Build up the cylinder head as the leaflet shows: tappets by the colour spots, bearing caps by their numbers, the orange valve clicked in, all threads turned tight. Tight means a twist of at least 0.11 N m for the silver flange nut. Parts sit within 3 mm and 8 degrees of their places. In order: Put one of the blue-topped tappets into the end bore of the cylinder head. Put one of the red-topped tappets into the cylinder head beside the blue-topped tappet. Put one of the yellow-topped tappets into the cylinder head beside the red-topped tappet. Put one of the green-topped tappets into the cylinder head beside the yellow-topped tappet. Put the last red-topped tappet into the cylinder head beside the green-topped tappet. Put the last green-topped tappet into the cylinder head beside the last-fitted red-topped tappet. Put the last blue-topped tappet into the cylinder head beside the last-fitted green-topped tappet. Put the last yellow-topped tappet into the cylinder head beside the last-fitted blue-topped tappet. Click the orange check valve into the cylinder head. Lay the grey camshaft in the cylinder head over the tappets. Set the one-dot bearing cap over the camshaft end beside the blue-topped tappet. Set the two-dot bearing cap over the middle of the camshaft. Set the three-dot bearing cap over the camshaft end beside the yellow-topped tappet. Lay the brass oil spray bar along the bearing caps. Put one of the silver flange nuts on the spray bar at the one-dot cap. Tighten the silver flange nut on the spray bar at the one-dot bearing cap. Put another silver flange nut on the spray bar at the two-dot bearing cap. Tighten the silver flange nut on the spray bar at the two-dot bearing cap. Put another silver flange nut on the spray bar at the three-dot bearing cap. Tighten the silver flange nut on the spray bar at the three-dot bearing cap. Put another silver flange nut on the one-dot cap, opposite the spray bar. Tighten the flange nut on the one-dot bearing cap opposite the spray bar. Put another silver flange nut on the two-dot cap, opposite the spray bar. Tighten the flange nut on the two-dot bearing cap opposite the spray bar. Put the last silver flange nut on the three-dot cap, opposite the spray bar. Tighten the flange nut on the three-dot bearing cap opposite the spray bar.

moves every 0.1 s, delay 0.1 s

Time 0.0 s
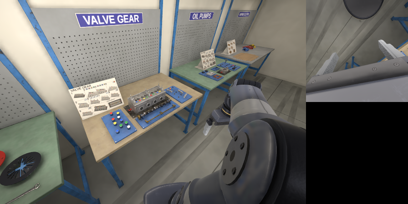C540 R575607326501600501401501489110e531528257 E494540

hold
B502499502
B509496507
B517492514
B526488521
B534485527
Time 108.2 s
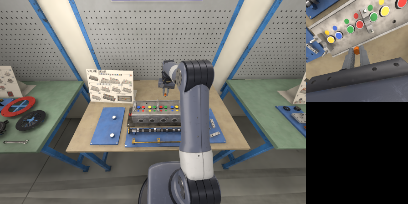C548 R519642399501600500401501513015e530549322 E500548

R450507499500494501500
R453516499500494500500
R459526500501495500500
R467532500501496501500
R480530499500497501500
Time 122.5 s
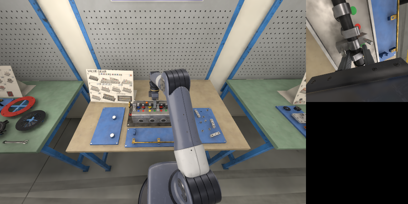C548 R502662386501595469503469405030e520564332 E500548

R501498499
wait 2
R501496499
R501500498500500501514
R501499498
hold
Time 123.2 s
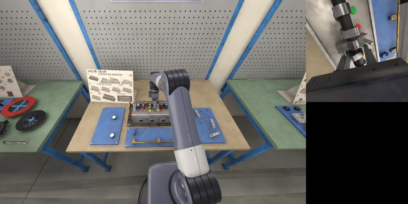C548 R502662386501595469502469405040e520564333 E500548

hold
R501498500
R501489503
R501477505
R503465505
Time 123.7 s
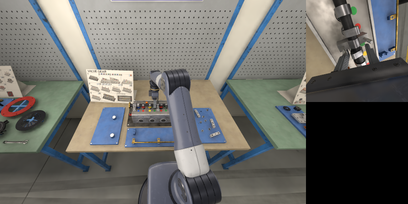C548 R502659387500595469503469405043e521564333 E500548

R508459503500502500505
R523471493501507499500
R539488484503512498506
R547497479503515497500
R547499479503515497504
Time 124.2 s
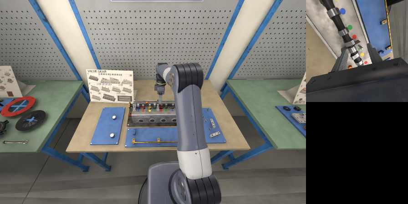C548 R515646384498596472489472405053e527554326 E500548

R547499479503515498500
R548499478504515498505
R547499479504515497500
R546499479503515497504
R547499479503515497500
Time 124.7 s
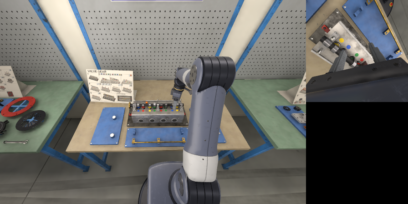C548 R541646373495598480461479410066e540543315 E500548

R548500479503515497504
R546505480503514498500
R546511480503514498504
R544517481503514497500
R542522482502513497504
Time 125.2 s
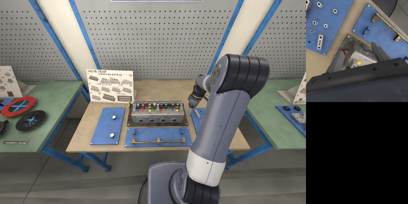C548 R567649363494599487436487424074e551539307 E500548

R541525482502513497500
R541526482503513497503
R541526482503513498500
R540525482503513498504
R540525482503513497500
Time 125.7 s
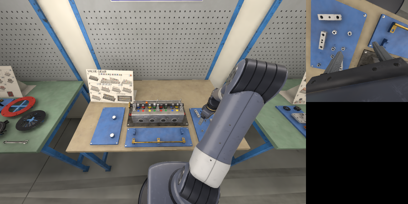C548 R590664353496600493419493442085e563542308 E500548

R540525483503513497504
R540525483503512497500
R536522484502511498500
R528517487502509498500
R520512491502507498500
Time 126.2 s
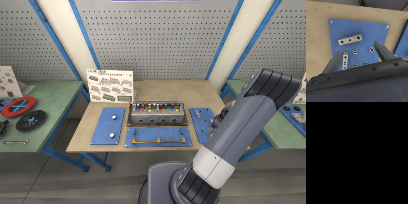C548 R611677344498600499408498462089e578549308 E500548

R510506496
hold
hold
R499499499
hold
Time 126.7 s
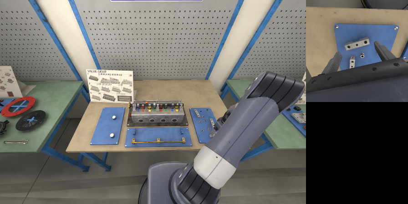C548 R615680343500600500406500466089e582552308 E500548

hold
R499500500
hold
R499500500
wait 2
R500506500
R500514499
R500518499
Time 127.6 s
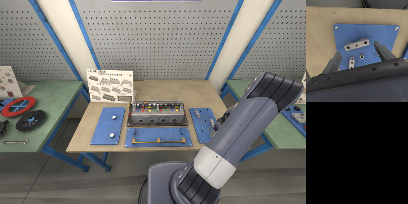C548 R615682343500600500406500466089e583552308 E500548

R500517499
R500515499
R500512499
R500507499
R500502500
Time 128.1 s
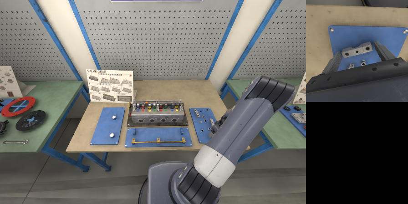C548 R615691343500600500406500466089e586558312 E500548

hold
R499500500500500500460
R499500499500500500460
R500499499500500500460
R500499499500500500460
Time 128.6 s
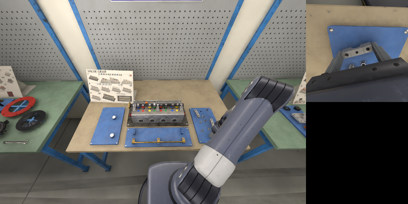C548 R615691343500600500406500466076e587559312 E500548

R500499500500500500490
R499499500500500500490
R499499500500500500490
hold
hold
R500500499
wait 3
R499487500
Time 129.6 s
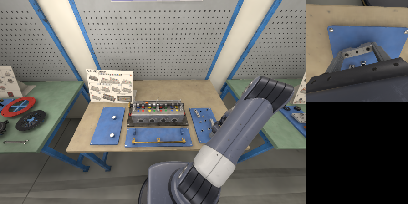C548 R615691343500600500406500466075e587559312 E500548

R496475501500499500500
R485468503500496500500
R473467507500493500500
R462470511500491500500
R456476513500490500500
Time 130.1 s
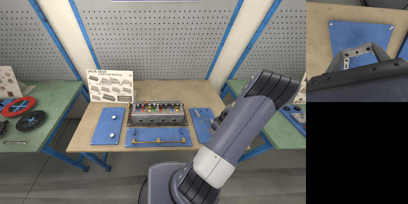C548 R608678345500600500408500461075e578549308 E500548

R452479513500489500500
R453480513500489501500
R453479513500489501500
R454479513500489501500
R454480513500489501500
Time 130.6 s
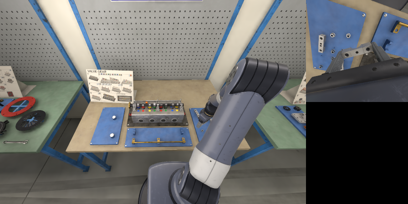C548 R583666352500600500418500443075e561540306 E500548

R453479514500489500500
R454480514500489500500
R454480514500488501500
R454480514500489501500
R453480514500489501500
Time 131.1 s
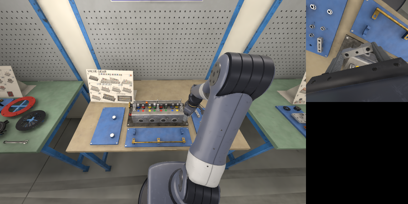C548 R557655360501600500432500426075e546535302 E500548

R454481514500489501500
R453482514500489501500
R452486514500488500500
R451491515500488500500
R450496515500488501500
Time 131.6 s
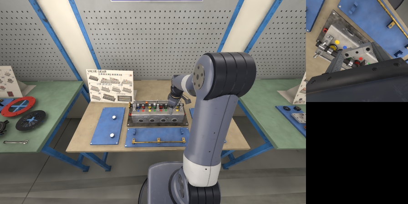C548 R530645367501600500450500413075e535534301 E500548

R451498515500488501500
R450499514500488501500
R450499515501488501500
R451499515501488501500
R450500515500488501500
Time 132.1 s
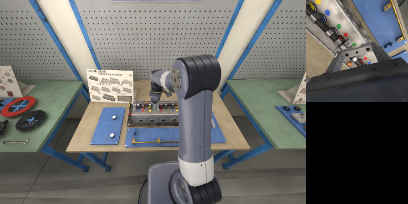C548 R503644375500600500471500404075e524539308 E500548

R451500514500488500500
R451499514500488500500
R452499514501489501500
R456500513501490501500
R467503509500492501500
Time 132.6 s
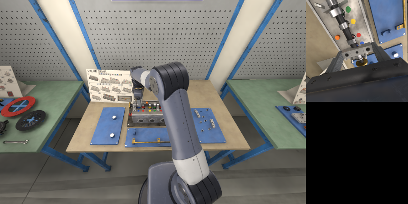C548 R475644383501600500493500400075e510549316 E500548

R480506506500495501500
R493504502
R499500500500499500500
R501499499
hold
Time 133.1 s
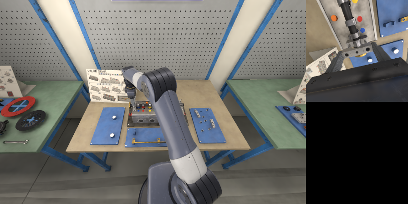C548 R464646387500600500502500400075e504555319 E500548

hold
hold
R502499498
R503498498
hold
hold
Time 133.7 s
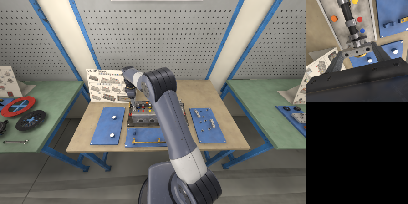C548 R464646386500600500502500400075e504555319 E500548

hold
R501501499
R500503500
R500504500
R500504499
R501504499
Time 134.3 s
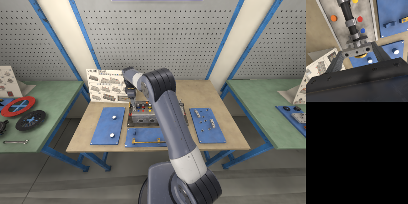C548 R464648387500600499502499400075e504556320 E500548

R501504499
R502505499
R502507499500500500500
R502505500
R502504500
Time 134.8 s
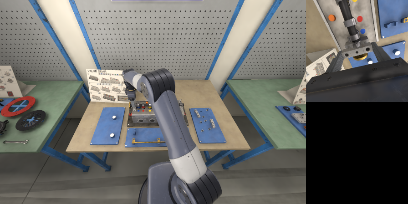C548 R464651386500600499503499400075e504557320 E500548

R502505500
R502505500
R502505500
R502505500
R502504500
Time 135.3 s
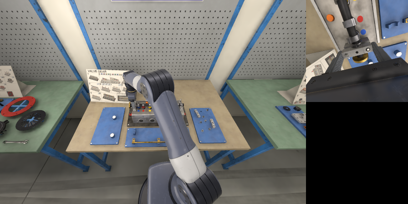C548 R464654387500600499503499400075e503558321 E500548

R502504500
R502505500
R502505500
R502503500
hold
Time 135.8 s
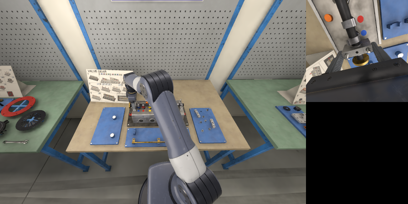C548 R464657387500600499503499400075e503559322 E500548

hold
R501499499
hold
hold
hold
R501499499500500500513
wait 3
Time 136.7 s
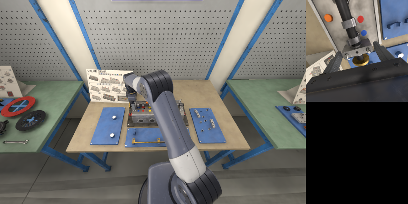C548 R464657386500600500503500400088e502559322 E500548

R501495499
R503485499
R510476499
R524474497
R538479494500501500500
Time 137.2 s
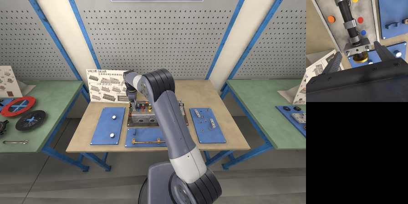C548 R465651386500600500503500400088e504556320 E500548

R547489492
R551497492
R553499492500501500500
R553499492
R553499491
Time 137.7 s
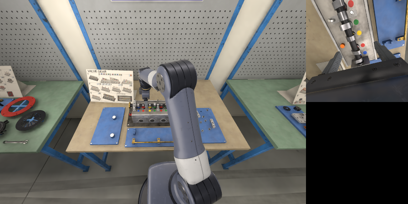C548 R490646383500600500501500400088e518546315 E500548

R553499491
R553499492500501500500
R552499492
R553499492
R552499492500501499500
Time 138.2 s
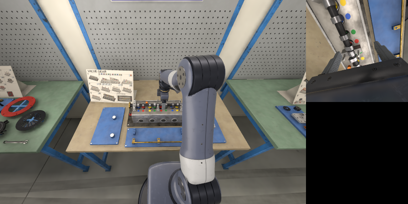C548 R519646379499600500500500400088e531540310 E500548

R552499492
R553499492
R552499492500501500500
R551501492
R551503492
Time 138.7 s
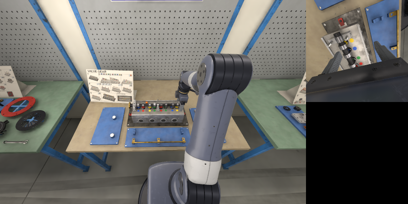C548 R548646376499600500499500400088e543538307 E500548

R550508492
R547517493500501499500
R545525493
R545527493
R544526494501501500500
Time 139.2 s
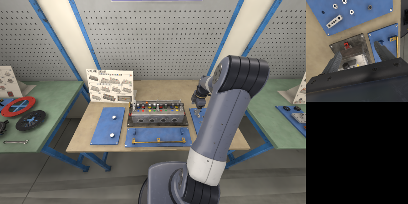C548 R576653372500600499498499400088e555541310 E500548

R545527494
R544527493
R544527493
R543526493500501499500
R543525493
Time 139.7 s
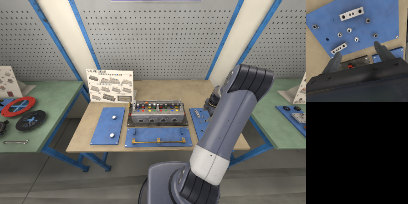C548 R600669369499600500497500400088e570551316 E500548

R538522494
R528517496
R518511497
R508505498
hold
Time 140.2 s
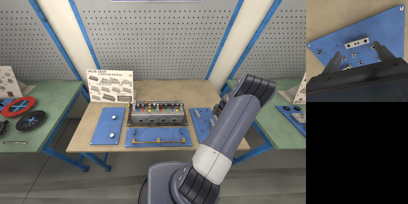C548 R618680367500600500496500400088e582561319 E500548

hold
hold
hold
hold
R498499500
hold
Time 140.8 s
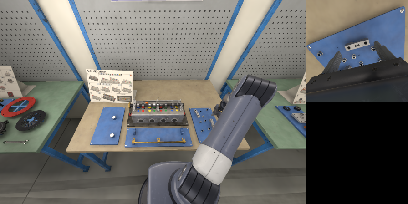C548 R619680367500600500496500400088e583562319 E500548

hold
R499500499
hold
R499501499
R500508499
R501514499
R501516499
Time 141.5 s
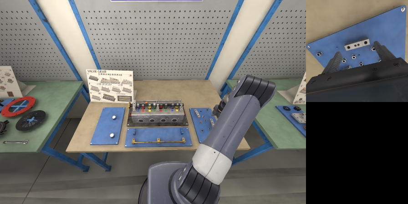C548 R618682367500600500496500400088e583563319 E500548

R500516500
R500514499
R500510500
R500506499
hold
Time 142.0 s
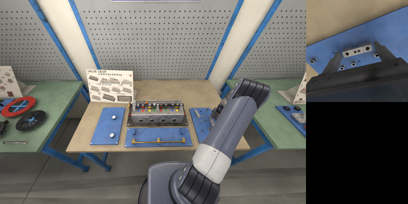C548 R619690367500600500496500400088e585568322 E500548

hold
R499499500500500500460
R499499500500500500460
R499499499500500500460
R500499499500500500490
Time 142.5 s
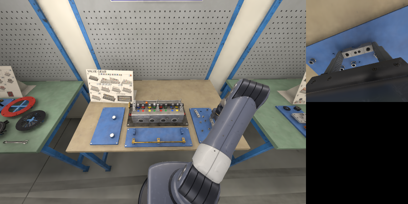C548 R618691367500600500496500400076e585568322 E500548

R500499499500500500490
R500500499500500500490
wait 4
R499487500
R496474500
R484464502
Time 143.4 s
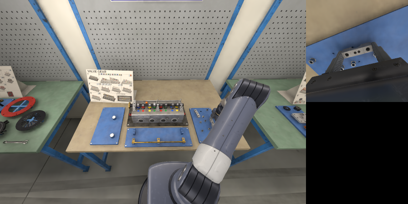C548 R618689367500600500496500400075e584567321 E500548

R472461505
R462463507500499500500
R456468508
R454471508500499501500
R454471508
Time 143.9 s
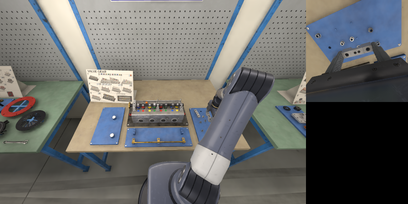C548 R602670370501600500497500400075e571553317 E500548

R454470508500499501500
R454470509500499500500
R454471509
R454471509500499500500
R453473508
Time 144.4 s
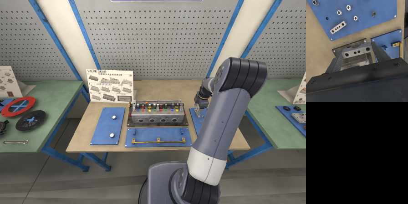C548 R577654375501600500498500400075e556543312 E500548

R453477508500499501500
R450486510
R447494511
R447499510500499500500
R447500510
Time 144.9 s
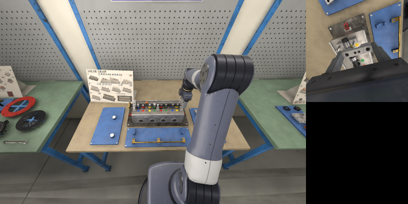C548 R549644380500600500500500400075e543539309 E500548

R447500510500499501500
R448499509500499501500
R449499510
R452500509500499500500
R463504506
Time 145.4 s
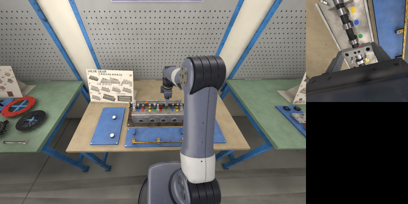C548 R520644386500600500501500400075e531542314 E500548

R478506504
R491504502
R498500500
hold
hold
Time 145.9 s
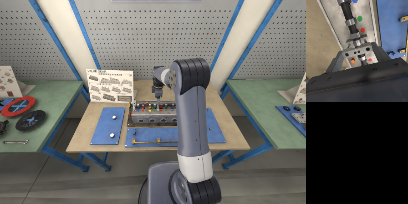C548 R508646388500600500502500400075e525545317 E500548

hold
hold
R502499499
hold
R502499499
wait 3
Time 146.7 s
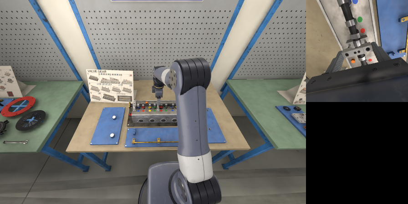C548 R508646388500600500502500400075e525545316 E500548

R501501499
R501503499
R501504499
R501504499
R501504499
R501504499
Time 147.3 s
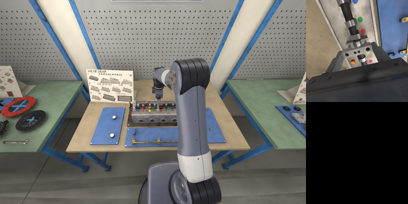C548 R508648388500600500502500400075e525546317 E500548

R501505499
R501506499
R501505499
R501504499
R501504499
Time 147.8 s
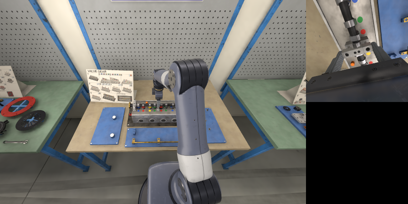C548 R508651388500600500502500400075e525547318 E500548

R501504499
R501505499
R501505499
R501504499
R501504499
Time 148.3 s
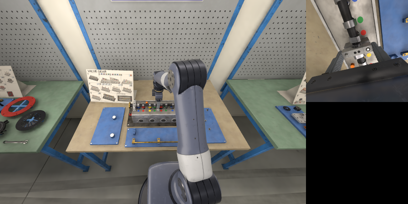C548 R508654388500600500502500400075e525548320 E500548

R501504499
R501504499
R501504499
R501504499
R501503500
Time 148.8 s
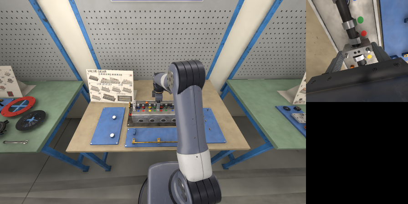C548 R508656388500600500502500400075e525549321 E500548

R501503499500500500500
hold
hold
R501501499
R501500499500500500513
hold
